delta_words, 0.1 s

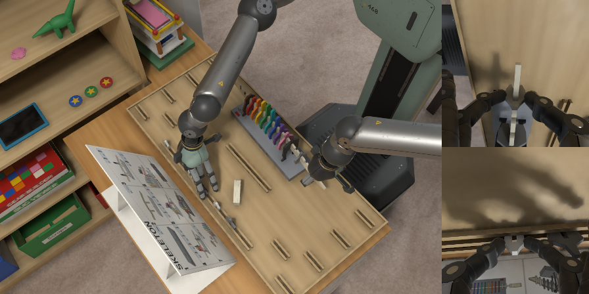R -151 1216 567, -12 98 -12, 61 -2 -79, 20, tips 0 -21 145, 23 89 139, 0 17 146, -23 88 140. L 207 1170 523, -8 98 15, -82 2 -57, 20, tips 0 20 144, 23 -83 144, 0 -18 146, -23 -84 143. Base. Camera 1258, -5 88 47, 100 5 0

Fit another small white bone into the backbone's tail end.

R right 4 up 19 near 1 ccw 1 close 15t500512496i500494504m500481492r500493504 L right 0 tipaway 0 close 14t500499500i500499500m500502499r500499499 B500500500
